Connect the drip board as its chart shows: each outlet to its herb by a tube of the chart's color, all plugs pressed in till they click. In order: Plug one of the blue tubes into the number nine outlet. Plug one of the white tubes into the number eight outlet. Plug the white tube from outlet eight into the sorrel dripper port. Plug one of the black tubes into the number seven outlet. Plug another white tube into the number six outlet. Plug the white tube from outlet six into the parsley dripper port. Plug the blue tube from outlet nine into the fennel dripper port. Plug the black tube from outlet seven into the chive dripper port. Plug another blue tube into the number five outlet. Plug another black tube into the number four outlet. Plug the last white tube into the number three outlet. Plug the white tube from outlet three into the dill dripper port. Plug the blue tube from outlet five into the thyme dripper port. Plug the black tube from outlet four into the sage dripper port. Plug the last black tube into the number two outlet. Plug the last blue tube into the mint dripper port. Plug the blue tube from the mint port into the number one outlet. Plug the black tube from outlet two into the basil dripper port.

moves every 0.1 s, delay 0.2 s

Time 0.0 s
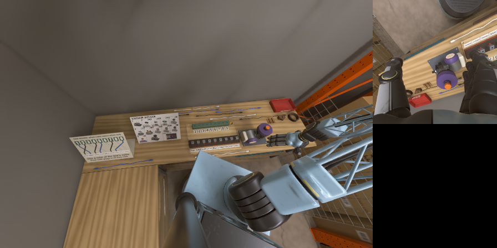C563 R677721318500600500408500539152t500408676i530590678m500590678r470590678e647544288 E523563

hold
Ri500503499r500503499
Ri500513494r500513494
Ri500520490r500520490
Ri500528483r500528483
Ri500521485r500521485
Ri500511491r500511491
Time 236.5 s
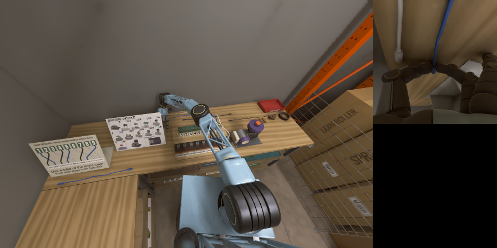C553 R437750448473593477548493412006t500482657i530612667m500512660r470598675e527650380 E503553

R500490500t500507496i500492505m500488494r500494502
Ri500492505m500489494r500496502
Ri500491504
Ri500494503
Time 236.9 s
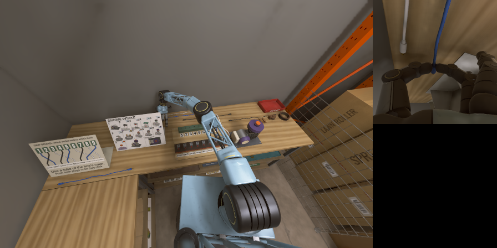C553 R437744448472593478548493412006t500482657i530602673m500512660r470594677e530645382 E503553

R501493500
R501482500
R503469501
R506460501i500499500r500501499
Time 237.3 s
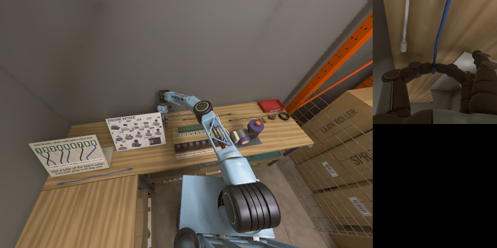C553 R437742448472593477548493412006t500482657i530596676m500512660r470594677e531645382 E503553

R509454502501500499500m500488494
R513450504504501498500t500508496
R515449504509502497500t500509495m500485492
R517449504513503495500i500499500m500486492r500499500e531441499
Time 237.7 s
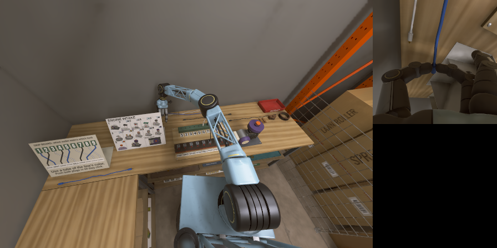C553 R440724449473594480547495412006t500482657i530594676m500512660r470594677e538634384 E503553

R519451504516504494500e529441496
R521454504519505493500t500510494m500484491r500501500e532452494
R522456505521505493500t500512492i500501500m500481488r500501500e529455492
R525459506521506492500t500514491m500479486e520448487
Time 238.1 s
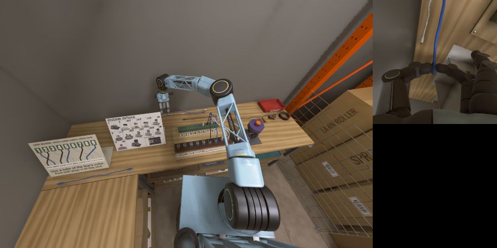C553 R447701452479598502543511410006t500482657i530593676m500511660r470593677e551609384 E503553

R526460506522506492500t500515490m500476484e512442483
R529462507523506492500e508442479
R533461508524506491500t500517490m500475484e503444477
R535460509525506491500e500449476
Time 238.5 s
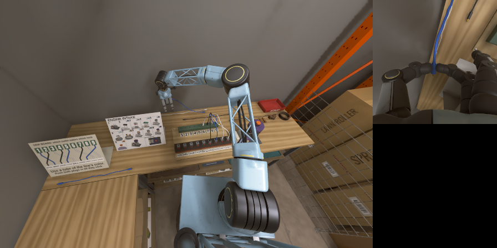C553 R459683455492593536537537415006t500482657i530594676m500511660r470594676e561587379 E503553

R536459509526507491500e497455477
R537458509526507491500e495462478
R537457510526507491500e494469481
R539458510526507491500m500474482
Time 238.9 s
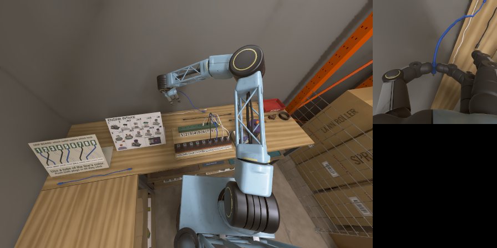C553 R474665460507573568536562430006t500483658i530594676m500512661r470594676e562565369 E503553

R540460511526507491500
R542464511525507491500
R544468511523506492500
R548473512520505494500
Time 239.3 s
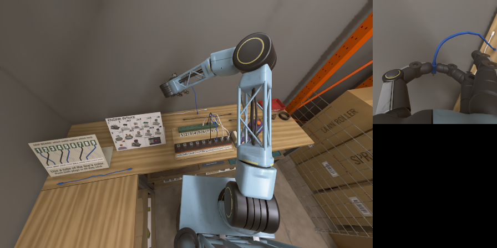C553 R492647465521540589540580455006t500483658i530594676m500512661r470594677e562553361 E503553

R551478511516505495500
R553483511511504496500
R554489510t500517490m500472481
R557493509t500515492i500499500m500476484r500499500
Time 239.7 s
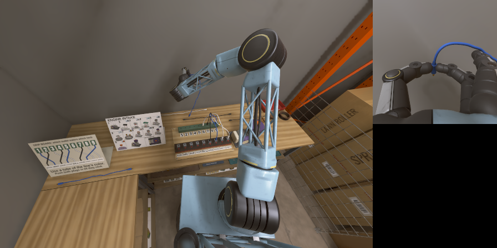C553 R512635470529514595544586474005t500483658i530594676m500512661r470594677e565549358 E503553

R559496508t500514492m500477485
R560498508t500516491m500475483
R560499508t500517489i500501500m500473480r500501500
R561499506
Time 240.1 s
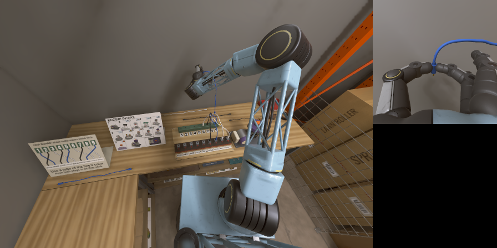C553 R537633474530511595544586476005t500483659i530593677m500511661r470593677e577545352 E503553

R561499505t500516490m500475483
R558500505t500517489m500473481
R554500504
R551499504
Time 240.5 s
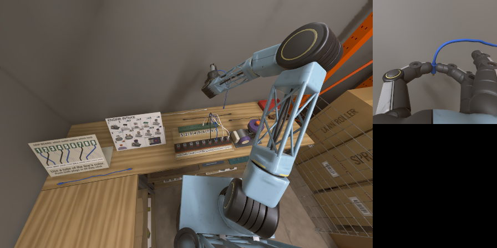C553 R564632477530511595544586476005t500483659i530595676m500511661r470595677e590542346 E503553

R548499503
R543500503
R538500502t500516490m500474482
R532499502t500515491i500499500m500476484r500499500
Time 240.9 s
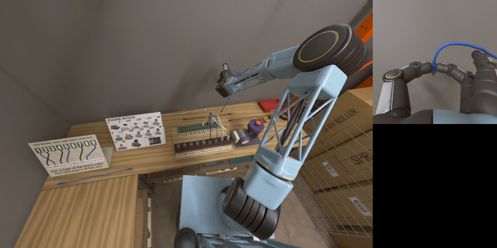C553 R585632478530511595544586476005t500483659i530594676m500511661r470594677e601542340 E503553

R528499502t500513492m500479486
R523500502t500511493i500499500m500481488r500499500
R518500501t500510494m500484490r500499500
R512500500m500484491
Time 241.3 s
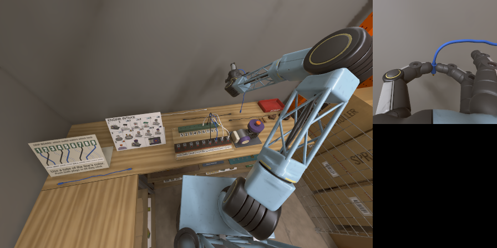C553 R599632480530511595544586476005t500483659i530593677m500511661r470593677e607543337 E503553

R508500500i500501500r500501500
R506500501t500509495m500485491
R505500501
R504500500m500484491
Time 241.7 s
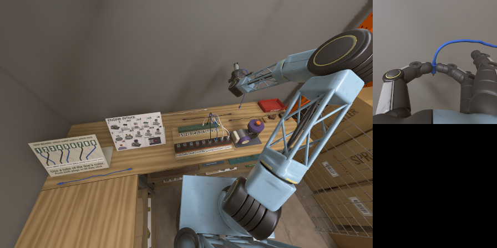C553 R604632480530511595544586476005t500483659i530594677m500511661r470593677e610543336 E503553

Rm500485491
Rt500510494m500484490
Rt500509495m500485491
hold
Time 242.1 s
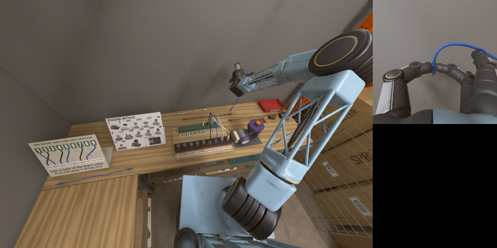C553 R605632480530511595544586476005t500483659i530594677m500511661r470594677e611543335 E503553

Rt500510494m500484490r500501500
Rt500509495m500485491
hold
hold
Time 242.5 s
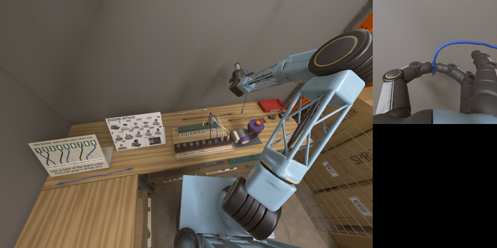C553 R605632480530511595544586476005t500483659i530594677m500511661r470595677e611543335 E503553

hold
hold
hold
hold
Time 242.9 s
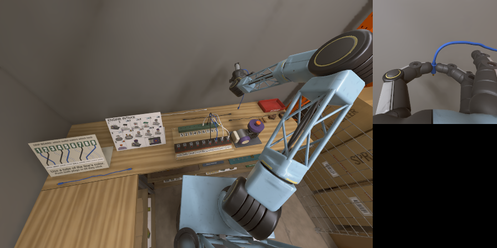C553 R605632480530511595544586476005t500483659i530594677m500511661r470595677e611543335 E503553

hold
hold
hold
hold
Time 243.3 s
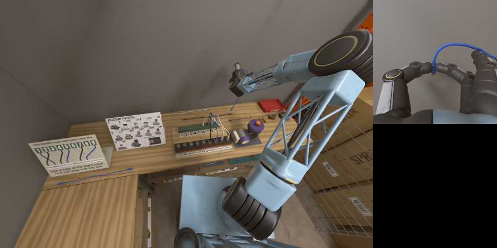C553 R605632480530511595544586476005t500483659i530594677m500511661r470595677e611543335 E503553

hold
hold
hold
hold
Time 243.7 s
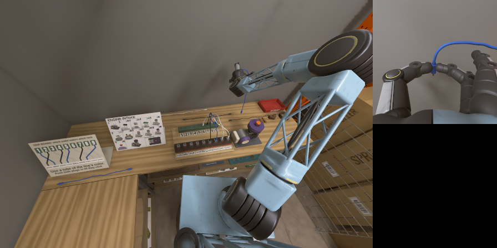C553 R605632480530511595544586476005t500483659i530594677m500511661r470595677e611543335 E503553

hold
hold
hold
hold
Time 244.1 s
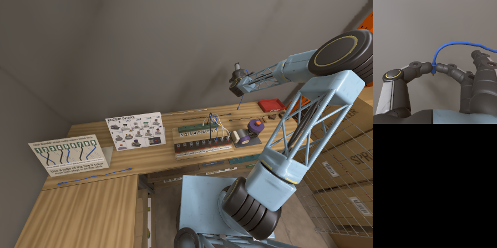C553 R605632480530511595544586476005t500483659i530594677m500511661r470595677e611543335 E503553

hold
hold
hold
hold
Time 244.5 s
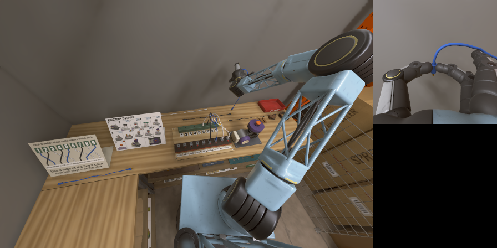C553 R605632480530511595544586476005t500483659i530594677m500511661r470595677e611543335 E503553

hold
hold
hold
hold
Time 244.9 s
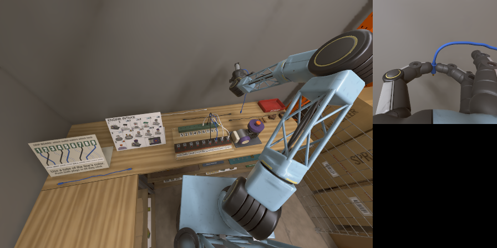C553 R605632480530511595544586476005t500483659i530594677m500511661r470595677e611543335 E503553

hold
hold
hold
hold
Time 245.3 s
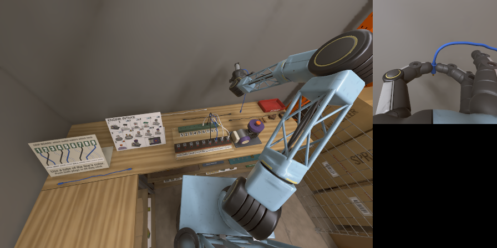C553 R605632480530511595544586476005t500483659i530594677m500511661r470595677e611543335 E503553

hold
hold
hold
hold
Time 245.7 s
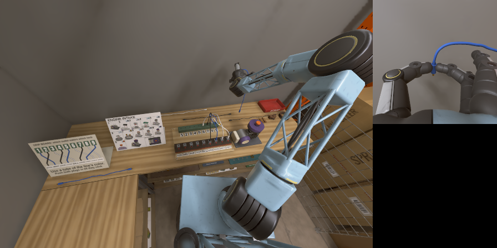C553 R605632480530511595544586476005t500483659i530594677m500511661r470595677e611543335 E503553

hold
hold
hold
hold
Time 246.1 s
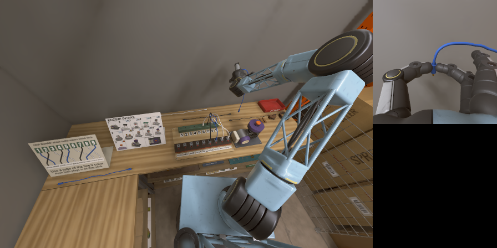C553 R605632480530511595544586476005t500483659i530594677m500511661r470595677e611543335 E503553

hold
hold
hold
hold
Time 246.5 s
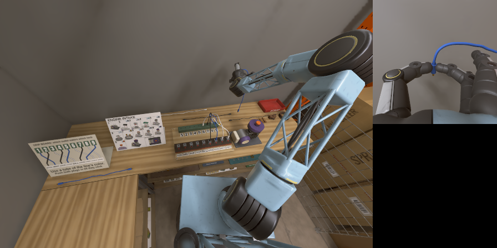C553 R605632480530511595544586476005t500483659i530594677m500511661r470595677e611543335 E503553

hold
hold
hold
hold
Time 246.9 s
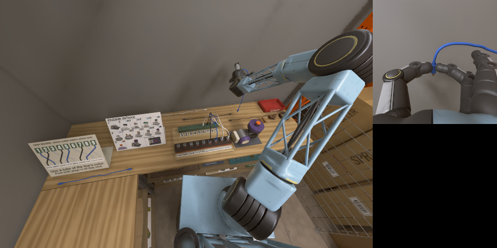C553 R605632480530511595544586476005t500483659i530594677m500511661r470595677e611543335 E503553

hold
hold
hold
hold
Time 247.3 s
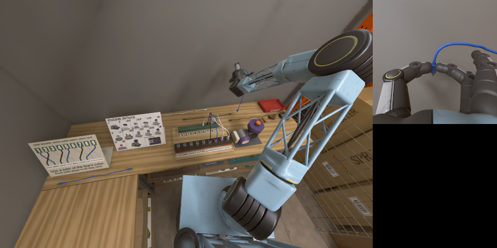C553 R605632480530511595544586476005t500483659i530594677m500511661r470595677e611543335 E503553

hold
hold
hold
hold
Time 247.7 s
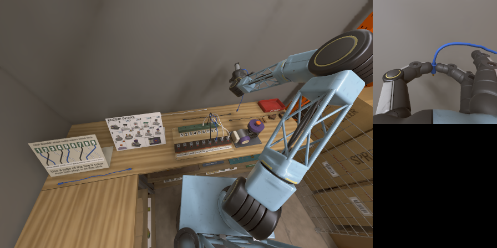C553 R605632480530511595544586476005t500483659i530594677m500511661r470595677e611543335 E503553

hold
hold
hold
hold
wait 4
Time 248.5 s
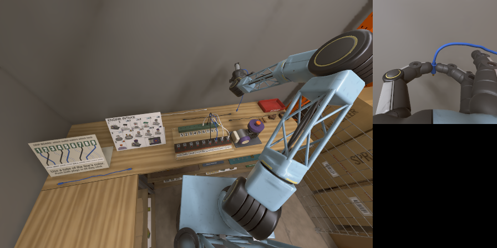C553 R605632480530511595544586476005t500483659i530594677m500511661r470595677e611543335 E503553

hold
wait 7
R499512497
R498524495
R499527496t500510494m500484490r500500499
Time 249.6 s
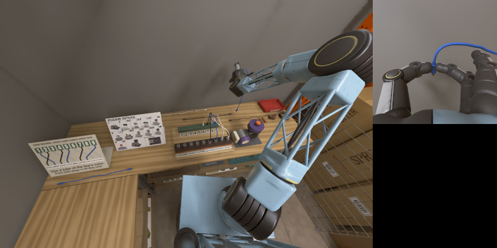C553 R605632480530511595544586476005t500483659i530594677m500511661r470595677e611543335 E503553

R499522496m500485491
R498515496
R497511497t500509495
R497510497500500499500
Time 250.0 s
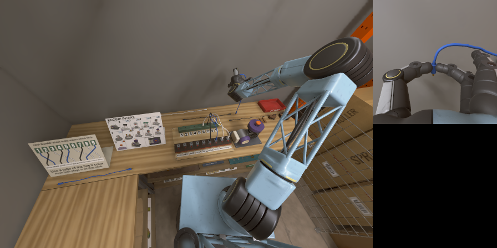C553 R605642478530511595544586476005t500483659i530594677m500511661r470594676e613549339 E503553

R496510497
R495510496500501499500
R492512495499501498500
R482518491498501496500
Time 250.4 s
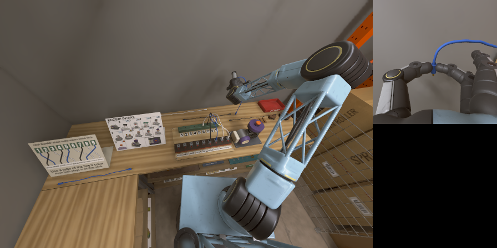C553 R603647477530511595545586476005t500483659i530594677m500511661r470595676e614552342 E503553

R470522486498502494500
R458523483497503492500t500510494m500484490
R451522482495503490500t500512493m500481488
R448523482494504489500t500513492m500479486
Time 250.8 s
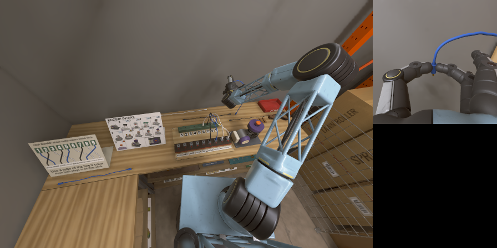C553 R596654473532511594549583473005t500483659i530594677m500511661r470595676e610555347 E503553

R449525483494504488500t500515491m500477485
R449528486493504487500t500516490m500474483
R450530488493504486500t500518488m500472480
R450532490492505486500
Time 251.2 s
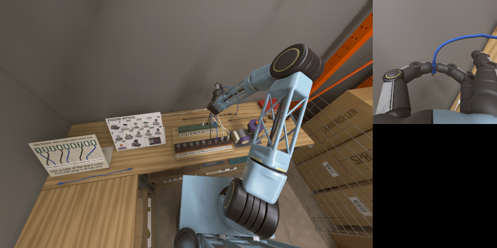C553 R575665465538513591561571464005t500483659i530594677m500511661r470595676e596559358 E503553

R451534493491505486500
R453537495491504487500
R455539496491504487500
R456540495491504487500
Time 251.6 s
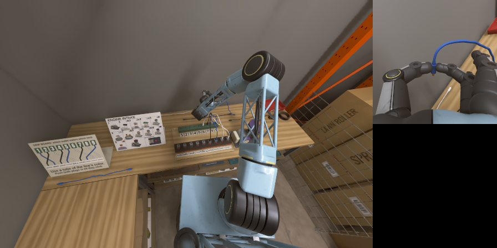C553 R554679460546515587571552453005t500483659i530594677m500511662r470595676e576570370 E503553

R457540493491504488500
R459540489491503488500
R461540485491503489500
R463540480491503490500t500516490m500474482r500499501
